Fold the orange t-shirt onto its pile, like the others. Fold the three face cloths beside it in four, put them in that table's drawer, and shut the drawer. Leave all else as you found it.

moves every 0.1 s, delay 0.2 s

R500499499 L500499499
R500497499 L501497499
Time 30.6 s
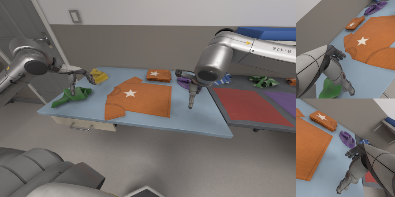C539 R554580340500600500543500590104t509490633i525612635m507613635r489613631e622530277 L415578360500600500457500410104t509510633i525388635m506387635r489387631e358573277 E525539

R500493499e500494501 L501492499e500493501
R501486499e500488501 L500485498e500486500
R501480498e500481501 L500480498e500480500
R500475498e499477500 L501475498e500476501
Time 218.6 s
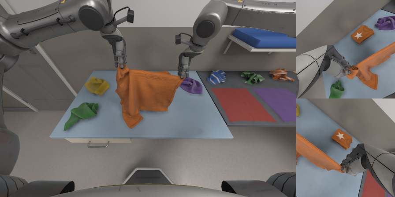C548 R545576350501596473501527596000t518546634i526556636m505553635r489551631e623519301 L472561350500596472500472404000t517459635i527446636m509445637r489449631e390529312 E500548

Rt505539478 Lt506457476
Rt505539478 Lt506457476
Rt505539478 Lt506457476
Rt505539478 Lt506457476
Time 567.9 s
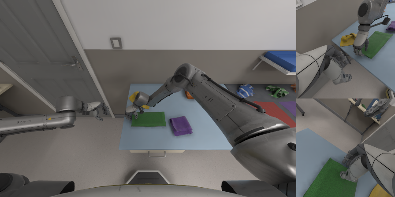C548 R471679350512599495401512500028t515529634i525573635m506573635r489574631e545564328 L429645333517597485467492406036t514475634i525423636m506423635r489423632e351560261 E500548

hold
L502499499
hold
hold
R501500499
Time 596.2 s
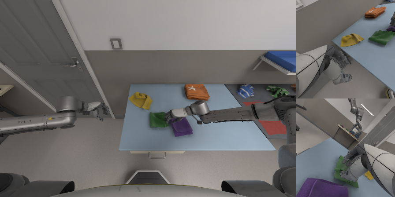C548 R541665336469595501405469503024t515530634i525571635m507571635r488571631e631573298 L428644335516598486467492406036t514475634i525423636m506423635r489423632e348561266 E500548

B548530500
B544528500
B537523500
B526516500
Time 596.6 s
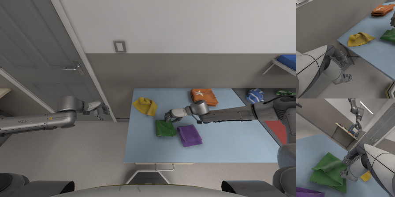C548 R542666334470595500405470503024t515530634i525571635m507571635r488571631e633572294 L429645333517597485467491406036t514475634i525423636m506423635r489423632e350560263 E500548

B513508500
hold
hold
hold
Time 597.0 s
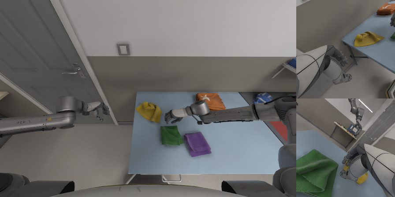C548 R543665333470595500405470503024t515530634i525571635m507571635r488571631e635572291 L430645332517597485466491406036t514475634i525423636m506423635r489423632e352560259 E500548

hold
hold
hold
hold
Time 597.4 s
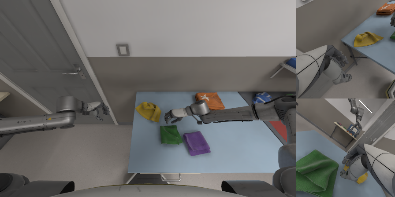C548 R542665335469595501405469503024t515530634i525571635m507571635r488571631e633573294 L429644334517598485467492406036t514475634i525423636m506423635r489423632e351560262 E500548

hold
hold
hold
R499499500500503500500r500499500 L504501504502503500500t500497500i500503500m500502500r500503500
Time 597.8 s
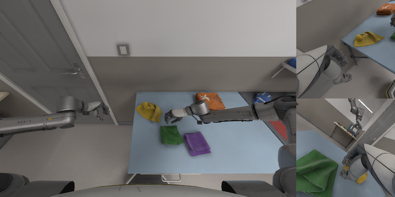C548 R542665334469595501405469503024t515530634i525571635m507571635r488571631e634572293 L429644334517598485467492406036t514475634i525423636m506423635r489423632e351560261 E500548

R497499500500506499500t500505499i500497499m500498499 L509503509504506500500i500502499m500500501
R495499501500510499500t500501500i500499500m500499500 L514504514507509500500t501490498i500505499m500502500
R494499502500512499500t500504499i500498499 L517506518509511499500t500499500i500501500m500502500
R494499502500513499500t500508498i499496499m500498499 L518507519509512499500t500495499i500502500
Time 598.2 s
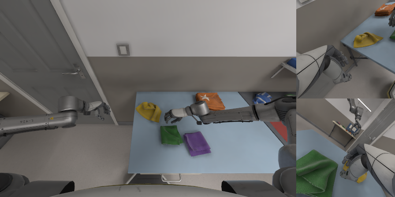C548 R541665335470595502405470507023t515531634i525570635m507571635r489571631e634573292 L431645336516598487463494407032t515473634i525425635m506424635r489425632e351562263 E500548

R493499501500513499500t500499500i500501500m500499500 L518508519509512500500t499504501i500499501
R492499502500514498500t499497501i500502501 L518509518509512500500
R492499502500514498500m500501501 L518510518510512499500
R492499502500513499500 L518510518510512499500
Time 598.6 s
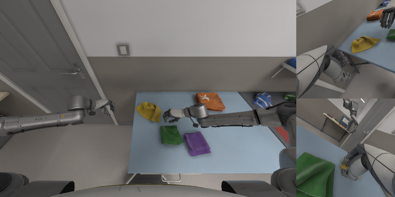C548 R538665336473596507408472527017t516536633i525568635m507569635r489570631e636578287 L439649345515599498445507416027t515470634i525427635m506426635r489426632e356571271 E500548

R492499502500513499500 L518511517509512499500
R492499503500513499500 L518511516509512499500
R491499503500513499500 L518511516509512499500
R491500503500513499500 L518512516509511499500
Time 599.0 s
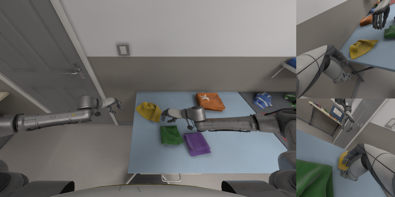C548 R535665338477597511413474543022t515532634i525570635m507570635r489570631e636583285 L446653353517598507433517428030t515472634i525426636m506426635r489426632e359576276 E500548

R490500503500513499500 L518513517508510497500
R489502504500513499500 L519513517507509496500
R489504505500514499500 L520514517507508495500
R488506505500514499500 L521515517507508495500
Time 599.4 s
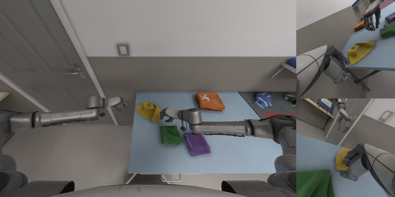C548 R531665340481597514424476561022t515532634i525570635m507570636r489570631e633593282 L455659361522596517422528444030t515472634i525426636m506426635r489426632e367582285 E500548

R488507506500513499500 L520517517507508495500
R489509505500513499500 L519518516506508495500
R490510504500513499500e482522501 L517519513506508495500
R492511503500512499500 L515519510506508495500
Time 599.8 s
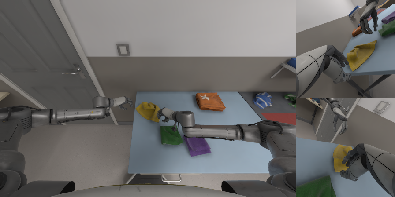C548 R526668343485598517437478575022t515532634i525570635m507570636r489570631e627604281 L464666369532592522418538457030t515472634i525426636m506426635r489426632e376588294 E500548

R495512501500510499500 L512521507505507496500
R497515499500506500500 L510524505503504498500
R499518499 L508525504
R500518499 L506523502
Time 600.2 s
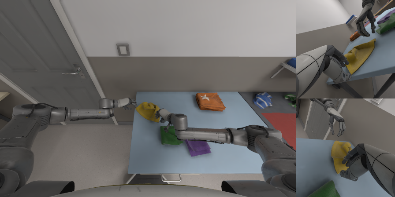C548 R524674344489598518450479584022t515532634i525570635m507570636r489570631e621611280 L470675374540588525417547469030t515472634i525426636m506426635r489426632e386594299 E500548

R500513499 L504517500
R500507499 L502509499
hold
hold
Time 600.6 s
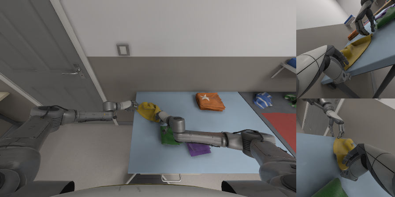C548 R523680344489598518451479584022t515532634i525570635m507570636r489570631e619615278 L472684375541588525417547470030t515472634i525426636m506426635r489426632e391598300 E500548

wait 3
Li500501499
R500499500 L499499499
hold
hold
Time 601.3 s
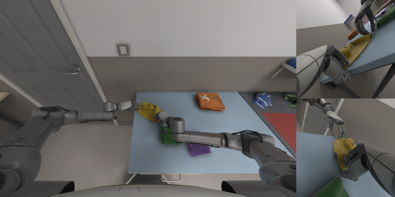C548 R523681344489598518451479584022t515532634i525570635m507570636r489570631e619615278 L472685375540588525417547470030t515473634i525426635m506426635r489426632e391599300 E500548

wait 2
R500500499
R500501499 L501500499
R500501500
R500501500 Li500500501
L500500500
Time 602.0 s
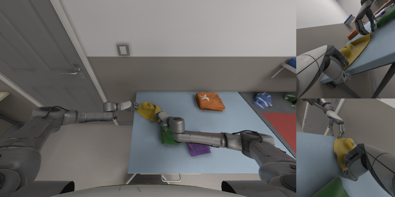C548 R523681344489598518451479584022t515532634i525570635m507570636r489570631e619615278 L472685375540588525417547470030t515473634i525427635m506426635r489426632e391599300 E500548

hold
R500500499
Rt500499500 L500501499
R500501499 L499501499
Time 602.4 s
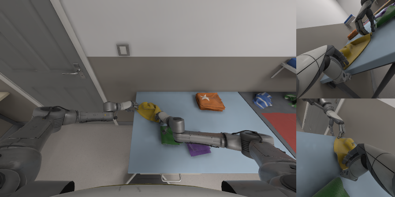C548 R523682345489598518451479584021t516532634i525570635m507570636r489570631e619616278 L472685375540588525417547470030t515473634i525426636m506426635r489426632e391599301 E500548

L497501498i501500500
L496501498
Li500502499
Rt500498501
hold
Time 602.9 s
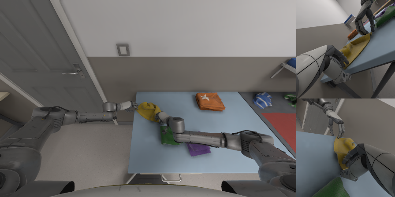C548 R523682345489598518451479584021t516532634i525570635m507570636r489570631e619616278 L471685375541588525417547470031t515473634i525425636m506426635r489426632e391599300 E500548

Li500503499
hold
R499501500t500502500i500497500m500496500r500496500 Lt501496500i500504500m500503500r500504500
R499501501t501504500i500495500m500495500r500495500 L499500499t501495500i499504500m500505500r500506500
R499501501t501505500i500495500m500494500r500495500 L499499499t501495500i499505500
R499500501t501504500i500495500m500494500r500495500 L499499499t501496500i499506500m500505500r500506500
R499500501t501504500i500495500m500494500r500495500 L499499499t501496500i500506500m500506500r500506500
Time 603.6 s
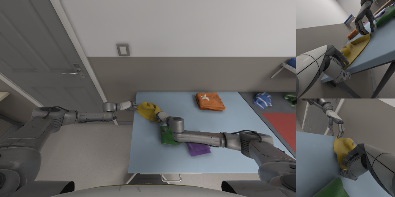C548 R523682345489598518451479584013t516536634i525566635m507565636r489566631e618616278 L471685375541588525417547470024t515468634i525427636m506428636r489431632e391599300 E500548

R499500502t501504500i500495500m500494500r500495500 L499499499t501496500i500506500m500506500r500506500
Rt501504500i500494500m500494500r500495500 L499499499t501496500i500508499m500506499r500506500
R499500501t501504501i500494500m500494500r500495500 L499499499t501496500i500508499m500507499r500506500
R499500501t501504500i500494499m500494499r500495500 L499498499t501496500i500508499m500506499r500506500
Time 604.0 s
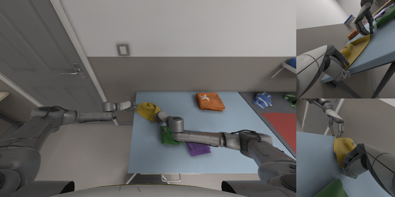C548 R523682346489598518451479584002t517540634i525560636m507558636r489560632e618616279 L471684375541588525417547470015t516464634i525432636m506433636r489438632e390598300 E500548

Rt501505500i500494499m500495499r500494500 Lt501496500i500507499m500505499r500506500
Rt501507500i500494499r500494500 Lt501496500i499507499m500505500r500506500
R500501499 Lt501496500i499507499m500505500r500505499
Rt501505499i499499500 L500501499t501496500m500505500
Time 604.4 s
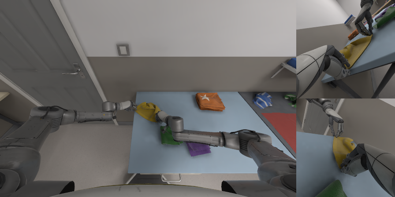C548 R522682346489598518451479584000t517544635i526554636m507553635r489553632e618616279 L471684375541588525417547470005t517459634i525438636m506439635r489445632e390598300 E500548

Rt501511496i498494498m500496499 L500502499t501495500i500507499m500507499
Rt502519492i496489495m499494497 Lt500499500i500502500m500505499r500501500
Rt503523490i496487494m499492496 Lt501491497i499507498m500505498
R500501500t502522491 Lt501489496i498507497m499506497
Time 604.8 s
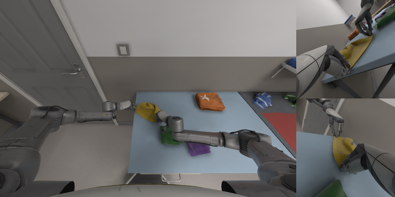C548 R522682347489598518451479584000t518546635i526554636m507552636r489551632e617616279 L471683375541588526417547470002t517459635i526441636m507441637r489448631e390598301 E500548

Rt502521491 Lt501489497
Rt502521491 Lt501489497i498507498
Rt502521491 Lt501488496i499508497
Rt502521491i498485494 Lt501487496i498509497m500507497
R500499499t502521491 L500501499t502486495
R500497499499501499500t502521491 L500498498500499501500t502485495i498510497
